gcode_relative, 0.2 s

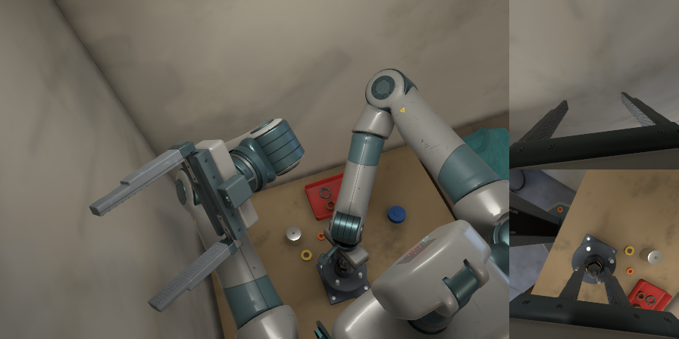R 327 -39 160, 0 0 -100, 99 14 0, 44. L 238 324 946, -36 88 30, -60 3 -80, 128. Camera -9 212 1379, 53 -12 -84, -45 -88 -16

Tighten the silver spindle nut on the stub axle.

G4 P0
